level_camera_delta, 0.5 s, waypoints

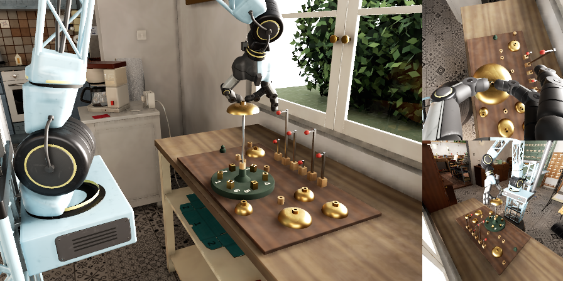R 98 223 1002, -13 84 53, 98 3 20, 8, tips 0 -18 159, 30 95 176, 0 13 161, -30 95 176. Base. Camera 529, -1 33 94, 100 2 0

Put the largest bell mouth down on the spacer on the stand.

R501515498500500500492t500510495i500500500m500485491r500500500 B500500500
